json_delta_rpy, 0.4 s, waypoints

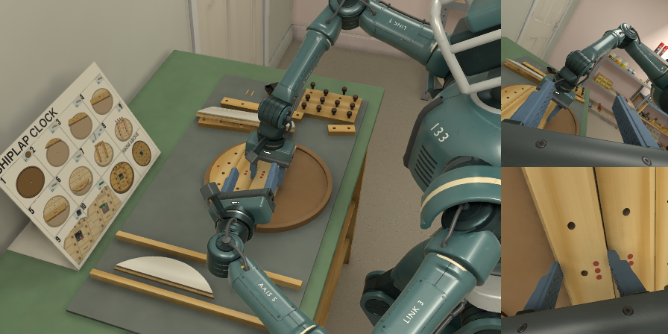R 473 -111 46, 8 -1 -100, 99 -9 8, 57. L 449 110 270, 0 -100 1, -94 0 35, 76. Base. Camera 244 915 1054, 19 -71 -68, -97 -24 -1

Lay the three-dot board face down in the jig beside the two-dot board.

{"right": {"position": {"x": 1.3, "y": -0.2, "z": -2.4}, "rotation": {"roll": 0.2, "pitch": -0.1, "yaw": 0.0}, "grip": 0.43}, "left": {"position": {"x": -0.1, "y": 0.3, "z": 0.1}, "rotation": {"roll": 0.4, "pitch": -0.2, "yaw": 0.1}}, "base": {"forward": 0.0, "left": -0.1, "turn_left": 0.0}}
